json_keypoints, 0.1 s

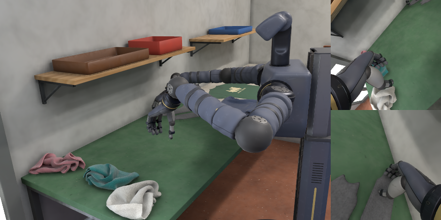R 677 -412 21, 1 1 -100, 82 57 1, 47, tips 15 16 124, 21 77 125, 4 78 125, -12 78 121, -28 80 109. L 459 288 193, 0 0 -100, -82 58 0, 52, tips 15 -13 124, 21 -80 125, 4 -80 125, -13 -81 122, -27 -83 109. Base. Camera 149 1322 647, 27 -91 -32, -96 -26 -5
{"right": {"points": [675.6, -413.0, 140.7, 649.2, -430.9, 20.3, 703.9, -392.7, 21.1], "thumb": [15.2, 16.0, 124.0], "index": [21.0, 77.4, 124.9], "middle": [4.0, 77.9, 125.1], "ring": [-12.4, 78.3, 121.4], "little": [-27.6, 80.5, 109.5]}, "left": {"points": [459.1, 288.7, 312.8, 430.1, 309.2, 192.7, 488.5, 267.8, 192.9], "thumb": [14.7, -13.3, 124.0], "index": [21.4, -79.9, 125.0], "middle": [3.9, -80.0, 125.0], "ring": [-12.6, -81.0, 121.6], "little": [-27.1, -83.1, 109.2]}, "base": [0.0, 0.0, 0.000]}

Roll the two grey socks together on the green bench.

{"right": {"points": [675.4, -413.4, 135.7, 648.8, -431.4, 15.3, 703.7, -393.1, 16.1], "thumb": [15.1, 16.2, 124.0], "index": [21.0, 77.3, 124.9], "middle": [4.0, 77.8, 125.1], "ring": [-12.5, 78.9, 121.4], "little": [-27.5, 80.3, 109.5]}, "left": {"points": [459.2, 288.7, 312.8, 430.0, 309.2, 192.7, 488.7, 267.7, 192.9], "thumb": [14.8, -13.5, 124.0], "index": [21.3, -79.6, 125.0], "middle": [3.9, -79.2, 125.0], "ring": [-12.6, -81.1, 121.6], "little": [-27.0, -83.1, 109.2]}}
